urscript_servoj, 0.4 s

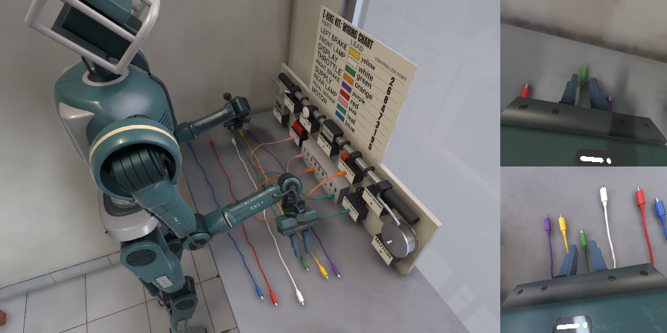R joints 12 -3 0 97 -39 -106 78, 423 -332 42, 0 -57 -82, -100 -1 1, 23. L joints 13 0 -5 95 -36 -108 82, 430 325 42, 0 58 -82, 100 -1 -1, 23. Torso joints 508. Base. Camera 89 -765 908, 26 67 -70, 93 -36 0
servoj([0.2071, -0.0503, -0.0012, 1.6986, -0.6829, -1.8440, 1.3567]) # right
rq_move(201) # right
servoj([0.2307, 0.0067, -0.0823, 1.6644, -0.6232, -1.8851, 1.4363]) # left
rq_move(202) # left
set_torso([0.508])
set_base([0.000, 0.000, 0.0000])

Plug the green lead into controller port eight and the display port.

servoj([0.2077, -0.0420, 0.0140, 1.6836, -0.6735, -1.8274, 1.3604]) # right
servoj([0.2248, 0.0097, -0.0670, 1.6583, -0.6187, -1.8647, 1.4422]) # left
set_base([0.000, 0.000, 0.0001])
